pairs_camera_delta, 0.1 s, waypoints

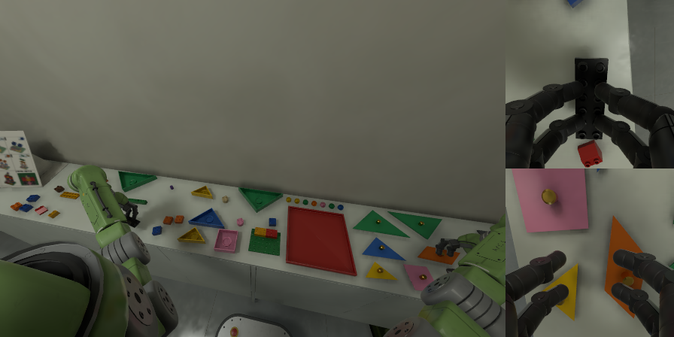R 693 327 598, 1 71 70, 15 -69 71, 43, tips 18 -29 147, 18 30 147, -18 29 147, -18 -30 146. L -534 213 729, 0 71 70, -37 65 -66, 9, tips 18 12 146, 18 -13 146, -18 -12 147, -18 13 147. Base. Camera 729, 0 -72 -70

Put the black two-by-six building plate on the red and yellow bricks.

R: position x=+0 y=+0 z=+0 grip=-1 thumb thumb_x=+0 thumb_y=+1 thumb_z=-1 index index_x=+0 index_y=+0 index_z=-1 middle middle_x=+0 middle_y=+0 middle_z=+0 ring ring_x=+0 ring_y=+0 ring_z=+0 | L: position x=+0 y=-3 z=-3 rotation rx=-0.2 ry=-0.2 rz=-0.4 grip=-9 thumb thumb_x=+0 thumb_y=-18 thumb_z=-9 index index_x=+0 index_y=+28 index_z=-15 middle middle_x=+0 middle_y=+28 middle_z=-16 ring ring_x=+0 ring_y=-29 ring_z=-17 | base forward=+0 left=+0 turn_left=+0.0
